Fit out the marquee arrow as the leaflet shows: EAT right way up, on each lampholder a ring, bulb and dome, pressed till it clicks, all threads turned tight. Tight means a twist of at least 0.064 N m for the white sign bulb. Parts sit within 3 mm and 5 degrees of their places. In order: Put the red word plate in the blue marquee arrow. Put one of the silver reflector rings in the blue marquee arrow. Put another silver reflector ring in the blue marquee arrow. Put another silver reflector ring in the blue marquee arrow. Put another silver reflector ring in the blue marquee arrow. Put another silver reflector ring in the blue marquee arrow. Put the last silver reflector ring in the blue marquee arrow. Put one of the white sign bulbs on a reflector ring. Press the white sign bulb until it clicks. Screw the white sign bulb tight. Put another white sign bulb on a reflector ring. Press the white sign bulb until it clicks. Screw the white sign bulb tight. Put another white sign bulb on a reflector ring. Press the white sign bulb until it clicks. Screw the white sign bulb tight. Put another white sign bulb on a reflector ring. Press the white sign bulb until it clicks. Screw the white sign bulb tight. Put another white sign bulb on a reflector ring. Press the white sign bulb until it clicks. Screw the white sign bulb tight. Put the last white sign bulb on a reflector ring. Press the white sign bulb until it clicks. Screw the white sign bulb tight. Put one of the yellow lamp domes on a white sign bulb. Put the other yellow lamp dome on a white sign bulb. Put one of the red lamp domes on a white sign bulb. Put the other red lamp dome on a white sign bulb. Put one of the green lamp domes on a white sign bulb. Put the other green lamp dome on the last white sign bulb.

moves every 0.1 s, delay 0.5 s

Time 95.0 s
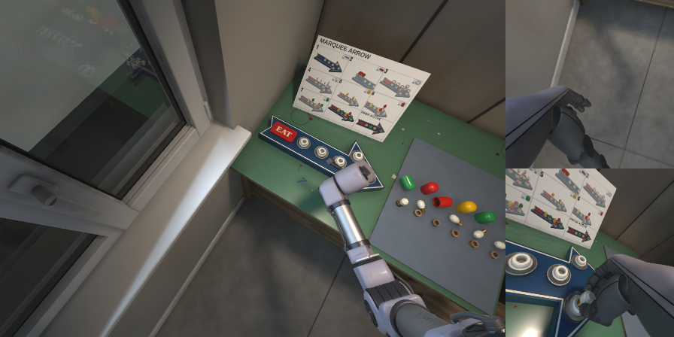C569 R587707326499600501586500551017t514531624i522563625m505563625r488543556l472540551e575649230 L459767142531561427520421443096t515512623i526395624m505394625r484394622l460398603e465640153

R500501500499549500500
R500501500499549500500t502512496i500495498m500494497
R500501500499548500500t501504499i500498499m500498499
R500500499499546501500t500499500i500501500m500500501
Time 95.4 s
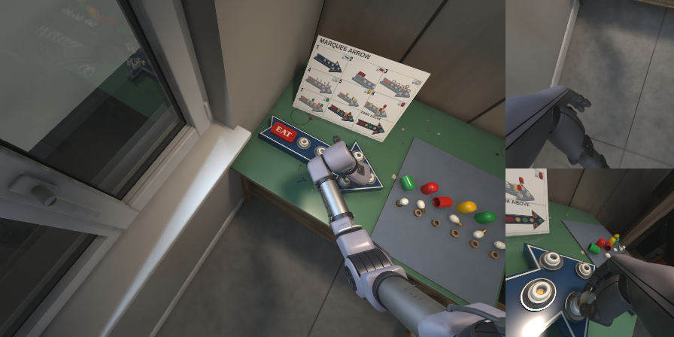C569 R587707326499600501598501482017t514531624i522563625m505563625r488543556l472540551e566648247 L459767142531561427520421442096t515512623i526395624m505394625r484394622l460398603e465640153

R500500499499529501500m500501500
R500500500499511501500t500499500
Rt500499500i500501500m500501499
R500500500500500500500t500497500i500503500m500503500
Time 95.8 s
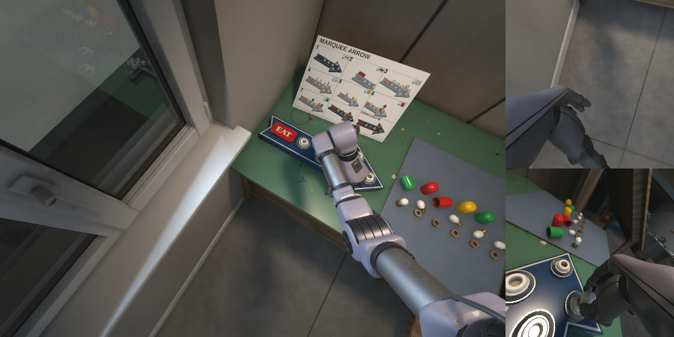C569 R587708326501600501562500421017t515531624i522563625m505563625r488543556l472540551e564640266 L460767142531561427520421442096t515512623i526395624m505394625r484394622l460398603e465640153

Rt500493500i501507500m500506500r500499503l500499502
Rt500494500r500499505l500499504
Rt501497500r500499505l500499504
R501500500500497500500i500501500r500499506l500499505
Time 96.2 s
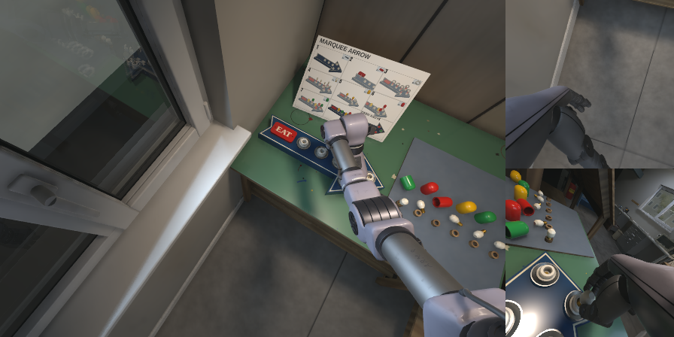C569 R587708326500600500531500405021t514529624i522565625m505565625r488543556l472540551e567634275 L459766142531561427520421443096t515512623i526395624m505394625r484394622l460398603e465640153

R501500500500479500500r500499505l500499504
R500501500500460500500r500499504l500499504
R498501499500450500500r500499502
R499500500500448500500
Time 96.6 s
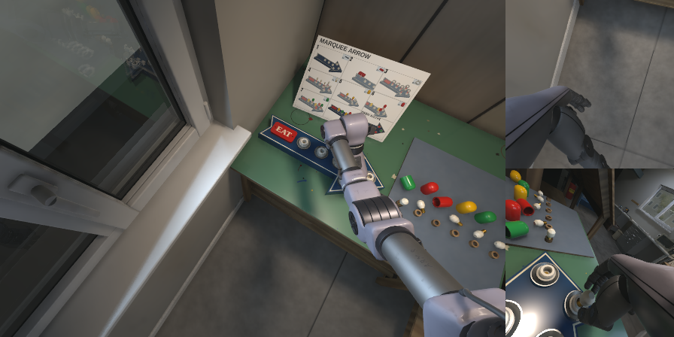C569 R587708326500600500531500405033t514523624i523571625m505570625r488542559l473539554e567634275 L459766142531561427520421443096t515512623i526395624m505394625r484394622l460398603e465640153

R500500500501448500500
R499500500501449499500
R499500499501449499500
R499500499501448500500
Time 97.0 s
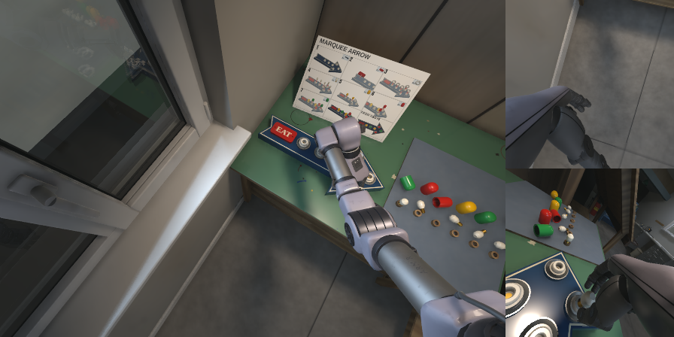C569 R588708326500600500565500424034t515523624i523572625m505571625r489541565l473538559e565638270 L459767142531561427520421443096t515512623i526395624m505394625r484394622l460398603e465640153

R500500499501449500500
R500500500501448500500
R500500500501449500500
R500500499501448500500
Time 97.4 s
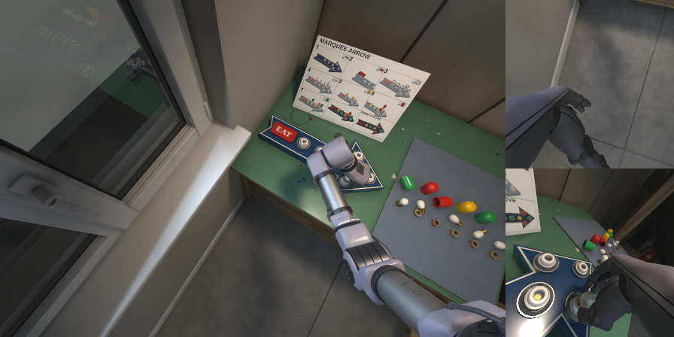C569 R587708327500600500599500490034t515523624i523572625m505571625r489540566l473538559e565647251 L459766142531561427520421443096t515512623i526395624m505394625r484394622l460398603e465640153

R500500499501448501500
R500499499500449501500
R501499500500449501500
R501499500501448501500
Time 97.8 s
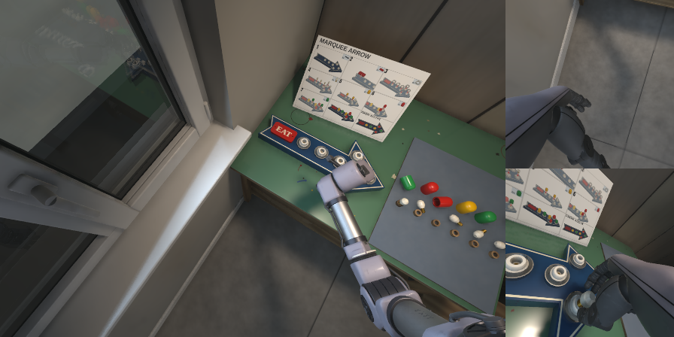C569 R587708326500600499579500561034t515523624i523572625m505571625r489540566l473538559e573650232 L459766142531561427520421443096t515512623i526395624m505394625r484394622l460398603e465640153

R501499500501449501500
R501499500500449501500
R500498501500449502500
R500498500499449502500
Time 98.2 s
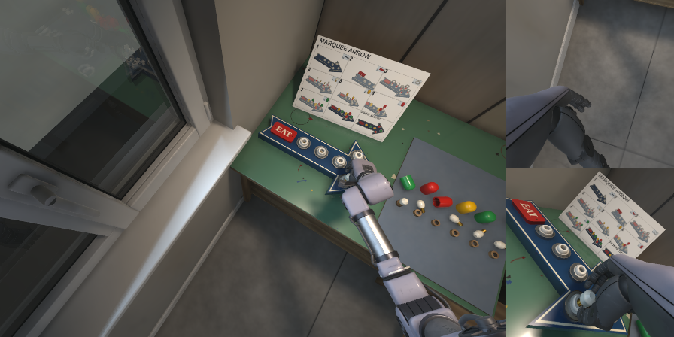C569 R587708326501600499515501599034t515523624i523572625m505571625r489540566l473538559e590646223 L459766142531561427520421443096t515512623i526395624m505394625r484394622l460398603e465640153

R500498500499449501500
R500498501500448501500t500501500i500498500m500499500
R500499501499448502500t500505500i499495500m500495500
R500499501499449501500t500508500i499492500m500492500
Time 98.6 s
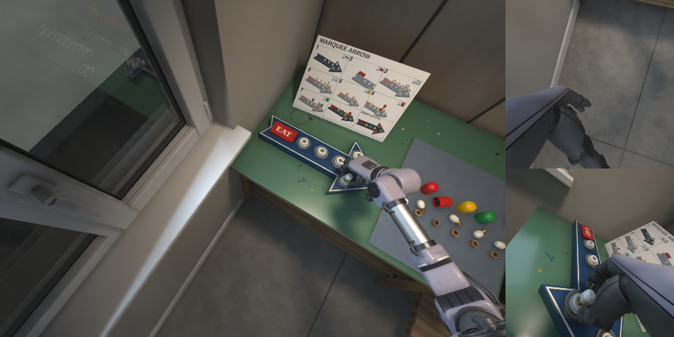C569 R588708326502600500443501582034t515523624i523572625m505571625r489540566l473538559e607637228 L459766142531561427520421443096t515512623i526395624m505394625r484394622l460398603e465640153

R499499501499448500500t500504500i500495500m500495500
R499499500499455500500t500504500i499494500m500495500
R499499500498490500500t500503500i500499500m500501500
R500499499498528500500t500502499i500498499m500499499
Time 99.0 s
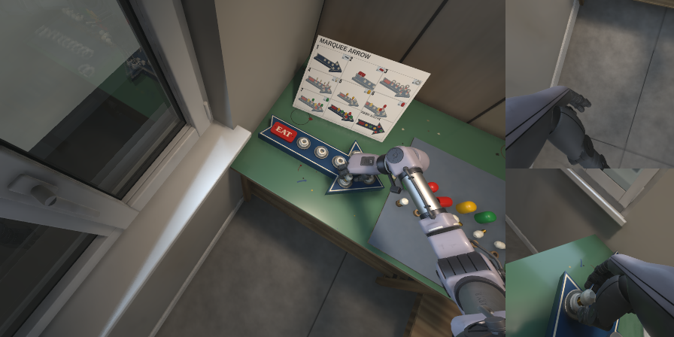C569 R588708326501600501402501521032t515523624i523571625m505570625r489540566l473538559e609633245 L459767142531561427520421442096t515512623i526395624m505394625r484394622l460398603e465640153

R501500498499547500500t501509497i500495498m500497498r500500498l500500498
R500500499500551500500t502514495i499491497m500493497r500500497
R499500500500552500500t502515495i499491497m500492497l500500497
R499499500501551501500t502514496r500500497
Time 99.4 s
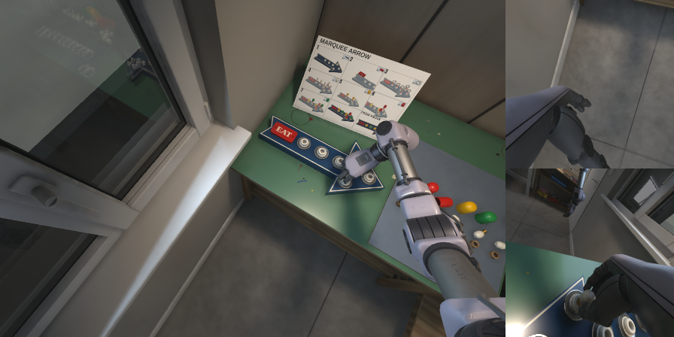C569 R587708326500600501409500458020t515528624i522565626m505563625r489540566l473538559e595633265 L459767142531561427520421442096t515512623i526395624m505394625r484394622l460398603e465640153

R499499500501552501500r500500497l500500498
R499500500501552500500l500500498
R499499501502552500500r500500497l500500498
R499499501502551500500
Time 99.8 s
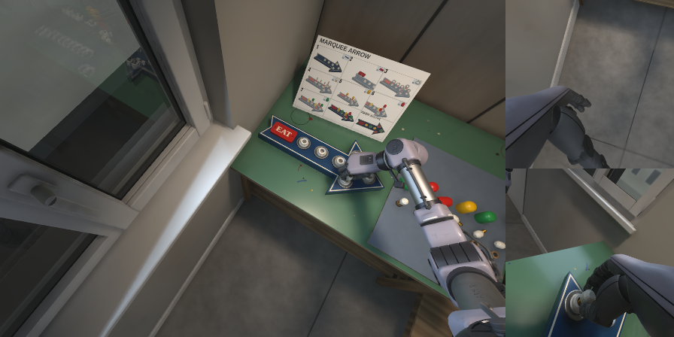C569 R588708326501600499403501523018t515531623i522564625m505564624r489540563l473538558e606633250 L459766142531561427520421443096t515512623i526395624m505394625r484394622l460398603e465640153

R499499501501551500500r500501497l500501498
R499499501501551499500
R499499502501551499500
R499499502501553499500t501514496r500501499l500501498
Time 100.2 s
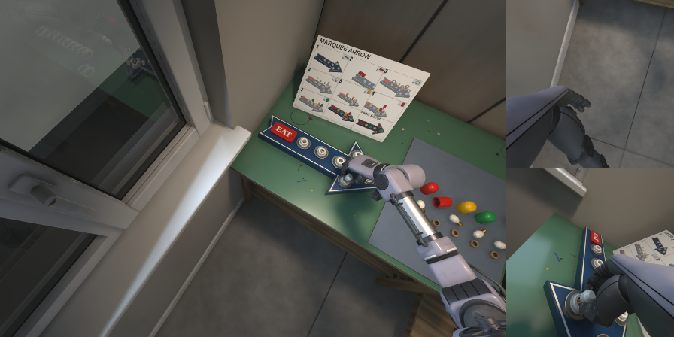C569 R587708326500600498446502584017t515531624i522564625m505563624r489540560l473538555e610635232 L459766142531561427520421443096t515512623i526395624m505394625r484394622l460398603e465640153

R500499502500553499500
R500499502500552499500
R500499502500552499500r500501499l500501499
R501499502500551498500
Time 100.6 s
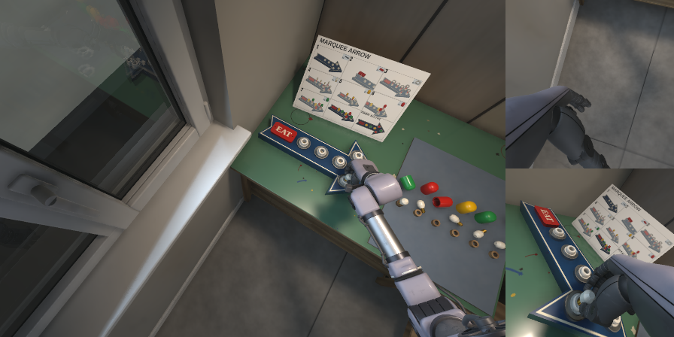C569 R587708326499600499517501599017t515531624i522564625m505563624r488541557l473539553e595643222 L459766142531561427520421443096t515512623i526395624m505394625r484394622l460398603e465640153

R501499502499552498500
R501499501499551499500
R501499501499552499500
R501499501499552499500
